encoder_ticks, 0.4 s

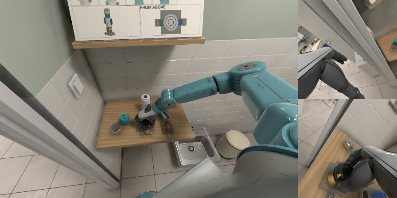R joints 82 55 -111 107 69 -26 4, 436 -186 57, -2 0 -100, 56 83 -1, 53, tips 17 13 124, 22 81 125, 4 81 125. L joints 133 72 -60 131 111 -113 63, 284 293 509, 0 0 -100, -100 0 0, 96, tips 15 12 123, 21 -106 124, 4 -106 125. Torso joints 346. Base. Head -28 45. Camera 126 -38 604, 62 -33 -71, -47 -88 0
2983,2674,784,3267,2837,1754,2097,53,17,13,124,22,81,125,4,81,125,3557,2870,1370,3536,3311,767,2761,96,15,12,123,21,-106,124,4,-106,125,346,0,0,2048,1726,2563

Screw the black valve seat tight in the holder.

2809,2680,962,3379,2370,1486,2737,38,15,24,123,20,72,124,4,76,124,3557,2869,1370,3536,3311,767,2763,96,15,12,123,21,-106,124,4,-106,125,346,0,0,2048,1727,2562
